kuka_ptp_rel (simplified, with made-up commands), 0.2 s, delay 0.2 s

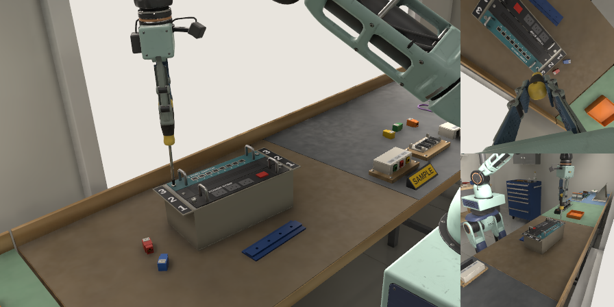R joints -23 50 -30 54 24 81 -56, 659 106 287, 0 1 -100, -81 59 0, 31. Torso joints 452. Base. Camera -154 602 639, 70 -57 -44, -65 -76 -6

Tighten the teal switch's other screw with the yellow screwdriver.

PTP_REL {A1 -1.76, A2 1.01, A3 -3.91, A4 -0.22, A5 2.78, A6 0.91, A7 23.94}
GRIP(0.0)
